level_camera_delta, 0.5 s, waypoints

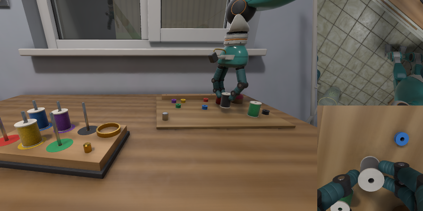R 221 122 441, 1 100 1, -37 0 93, 23, tips 0 -21 145, 12 19 146, -12 20 147. L -467 -286 -78, 0 100 0, 83 0 56, 126, tips 0 75 145, 12 -74 147, -12 -74 147. Base. Head -34 20. Camera 195, 0 34 94, 100 0 0

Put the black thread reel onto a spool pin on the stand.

R394462460500500500485t500507497i500494498m500494498 L500500500 B500500500 E500500
